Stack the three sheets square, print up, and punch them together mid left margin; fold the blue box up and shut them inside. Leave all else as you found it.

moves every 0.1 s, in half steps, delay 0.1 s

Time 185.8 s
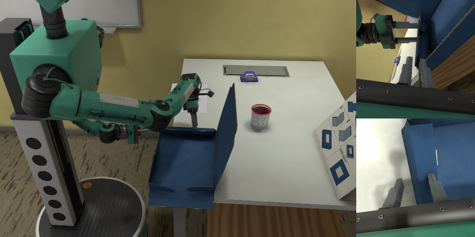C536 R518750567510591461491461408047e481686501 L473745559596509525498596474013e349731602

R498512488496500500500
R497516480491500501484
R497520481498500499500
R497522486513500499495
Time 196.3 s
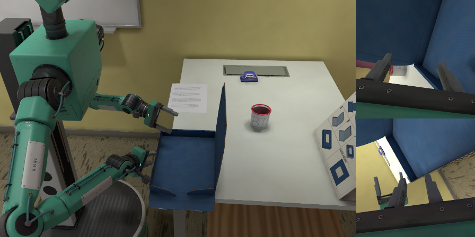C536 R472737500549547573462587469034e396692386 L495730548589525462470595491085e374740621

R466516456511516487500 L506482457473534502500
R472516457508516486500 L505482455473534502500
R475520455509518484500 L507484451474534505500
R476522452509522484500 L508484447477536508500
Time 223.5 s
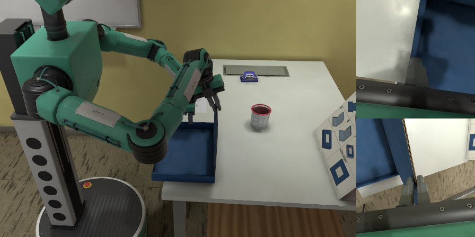C536 R536686510541591497591459494008e480655427 L514751577504600500493500400000e470694658

R497504501496500440500
R499506502496500440497
R499510502494500439504
R499512502493500441500
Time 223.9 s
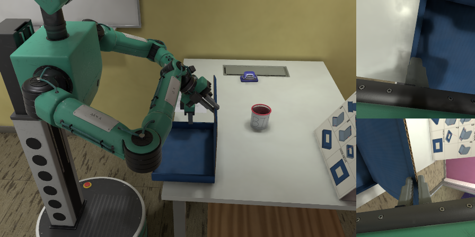C536 R535686510575566494566425495010e477658422 L514751577504600500493500400000e470694658

R499512502495500442500e493532497
R500514500494498444500
R500514500494498444500
R500514500494500444500
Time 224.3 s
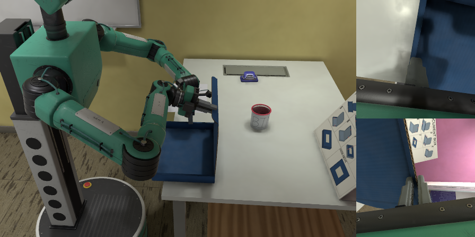C536 R535686510596528493528404498009e475664421 L514751577504600500493500400000e470694658

R500514500494500444500e499540514
R499512502495500442500e502536518
R499512502495500442500e503536520
R497512501494500444500e505534526
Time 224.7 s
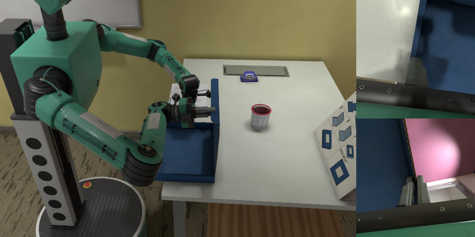C536 R535688510599486493486401500007e474672423 L514751577504600500493500400000e470694658

R497512501494500446500e507528526
R497508503497500464500
R499504502499500493500
R502500501502502533500
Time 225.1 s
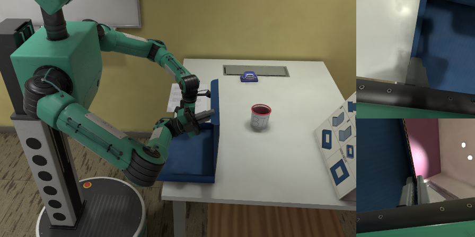C536 R535689510590456494456410502007e475678427 L514751577504600500493500400000e470694658

R504496500505502562500e494470472
R503492499505500573500
R502492501506500571535
R500492500507500569500e502452484
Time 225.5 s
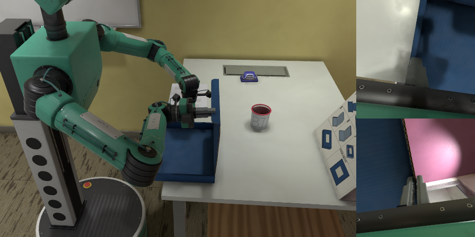C536 R535688510600498493498400500005e474673423 L514751577504600499493500400000e470694658

R498492499505500569500
R491488501505500558500
R481486503505500543500
R457474505501500524500
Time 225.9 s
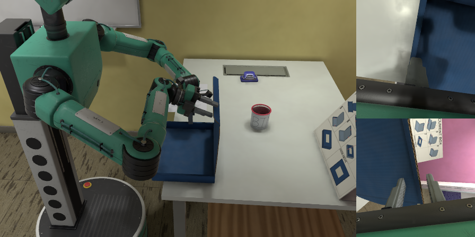C536 R534686510590542494542409497040e475664421 L514751577504600500493500400000e470694658

R437464507501500509500
R451472504
hold
R500500500
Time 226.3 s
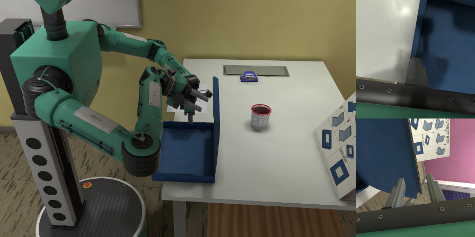C536 R524681510587549494548413497040e476660421 L514751577504600500493500400000e470694658

hold
hold
hold
R469522470516514515520e483514478 L495492502
R441546442532530532500 L495462502
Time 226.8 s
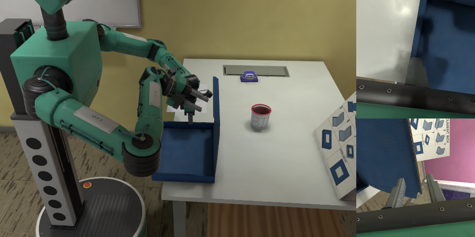C536 R524681510587549494548413496040e476660421 L514751577504600500493500400000e470694658

R434566427538538539500 L498434499
R445578428538540539500 L496428505501504498540
R459590430536542538500 L490456537511520487540
R470594434534544539500 L483488571520538476540
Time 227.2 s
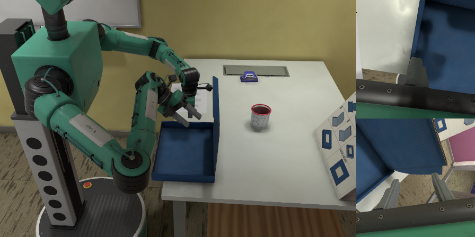C536 R513694497570571489563432463060e467670411 L514740577504600500492500400001e471691660

R479598438531544540500e442538457 L477504590522548472527
R485598440531544540500 L473508595520552471500
R489596440529546540500 L469508595516552472500
R495590442528546539500 L466510596512554475500
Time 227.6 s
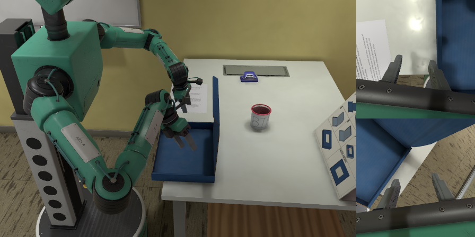C536 R509714484543590490561463430060e454679402 L509739594524597510463518409050e461683674

R500582446525546540500 L465508598511556477500
R504570452521544539500 L463508599511556477500
R503542471512528524500 L458506600513556477500
R500514489503510508500 L455504598513556477500
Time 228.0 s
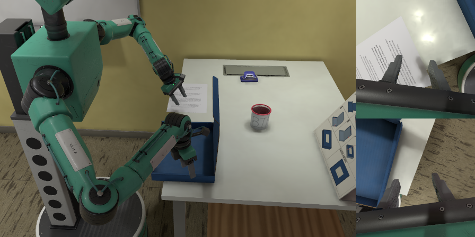C536 R509732473512599498540494409060e446684399 L502741614544590504435535432050e437670691

L450498599517554479500
L446494597520552478500
L446488593525548475500
R500500500500500500500 L444484586529544475500e414414500
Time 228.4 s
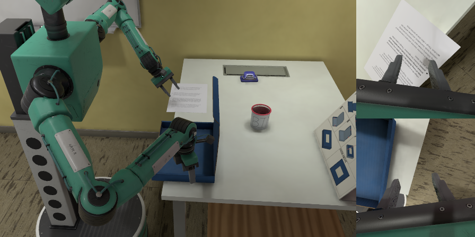C536 R509733472509600499536496407060e446685399 L492741634558582495422553467050e412648700

L447478574531538476500e423434493
L453478559529528477500
L470486533519516486500
hold
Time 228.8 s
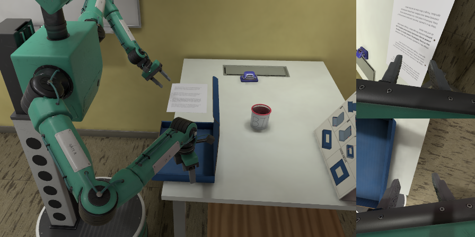C536 R509733472509600499536496407060e446685399 L481737650569572494428569501050e395633699

hold
hold
hold
hold
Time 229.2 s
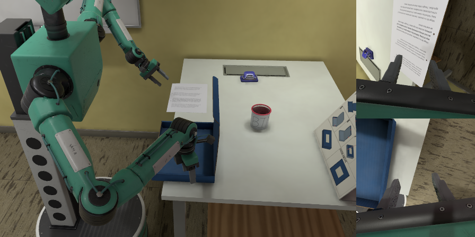C536 R509734472508600499536496407060e446685399 L480737651570571494429571505050e394632698

R497498497
R498498495 L498496499
R497498497
hold
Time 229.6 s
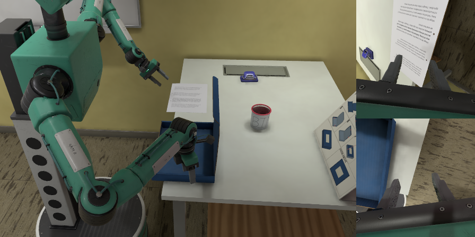C536 R509733471509600499536496407060e446685399 L480737651570571494429571505050e394632698

hold
hold
L493518501500500485500
L490536504498500471500e500552506
L486548503498502462500e518562509
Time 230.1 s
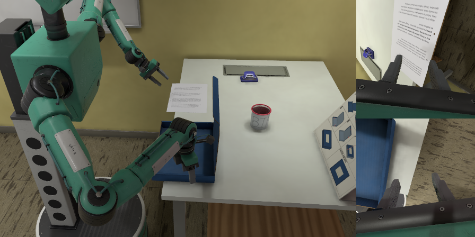C536 R509733471509600499536496407060e446685399 L479738652573568495432573505050e393633699

L483552504498502461500e557560508
L487556501496502455500e599568505
L497558497495502453500
L511552494494502455500e605600486
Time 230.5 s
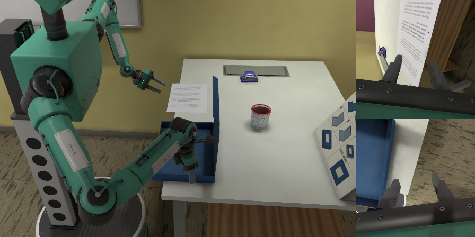C536 R509733471509600499536496407060e446685399 L477749653589545493455589504050e404647700

L529542492496502462500
L542530491498500473500
L561512492
L556502494501498496500
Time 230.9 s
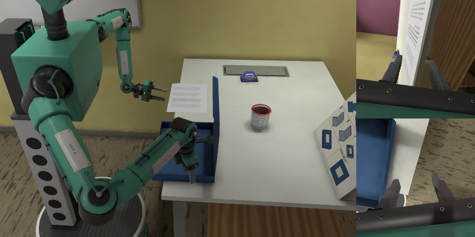C536 R509733471509600499536496407060e446685399 L483759652598519490481598501050e422666697

L529496497
L507496499500498500460
L497498501500500500460
L498498499500500500460
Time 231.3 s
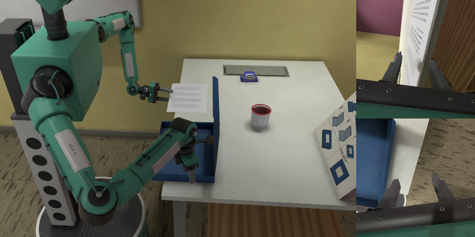C536 R509733471509600499536496407060e446685399 L490759651598517491483599502047e424667696

L498498499500500500475
hold
hold
hold
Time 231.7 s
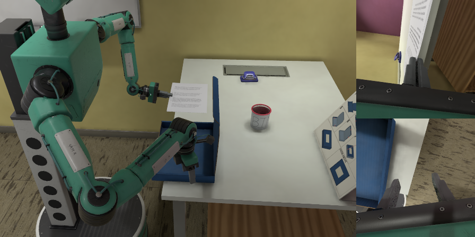C536 R509733471509600499536496407060e446685399 L490759651598517491483599501002e424668696

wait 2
L500472500500500506500
L504444500501500513500
L509432499504500527500
L515436500504500538500
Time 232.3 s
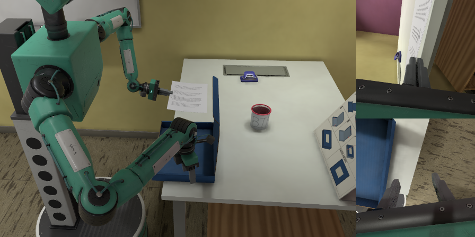C536 R509733471508600499536496407060e446685399 L491754652597522491478598502002e420661698

L520438499505500543500
L522438498505500543500
L523446496502500538500
L522456494500500532500
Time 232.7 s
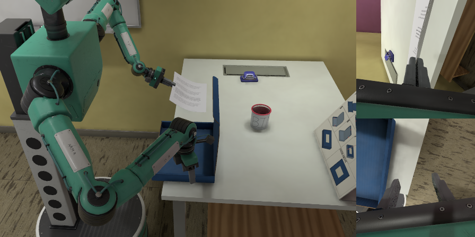C536 R509733471509600499536496407060e446685399 L495741652587549493451587505002e405645700

L521462496501500530500
L520464497503500529500
L520468497503500529500
L520470497502500529500
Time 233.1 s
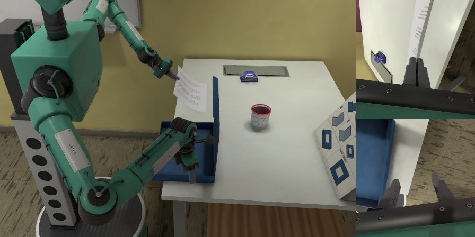C536 R509733471509600499536496407060e446685399 L500733651574567494433574506002e402640700

L525468497503500531500
L530466495503500536500
L535464493502500538500
L542464491501500541500
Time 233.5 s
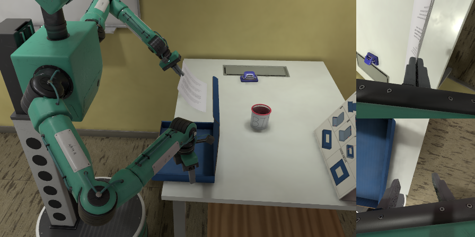C536 R509733471509600499536496407060e446685399 L506726651557582496418557507002e406640700

L549464490502502544500
L556464488503502546500
L563464488504502545500e618598467
L563458488503500540500
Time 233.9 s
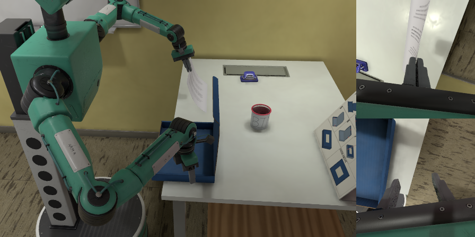C536 R509733471509600499536496407060e446685399 L516718649530595497405530509002e421654698

L556450488504500534500
L541434484505500526500
L523424479504500517500
L505416476
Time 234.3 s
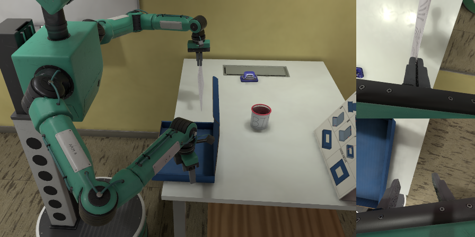C536 R509734471508600499536496407060e446685399 L528708647505600498401505510002e444666690

L494424467
L488452439
L485482408e543506474
L485498393e546504471
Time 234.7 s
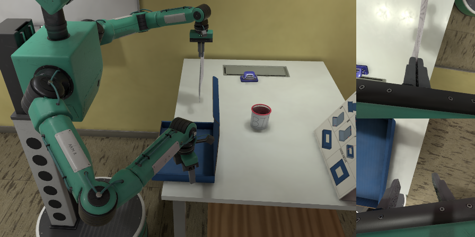C536 R509733471509600499536496407060e445685399 L528694639502600499400502509002e451666686

L485500393e549492470
L485500393500498500500e553490465
L482498394e554488461
L482498394e556492456
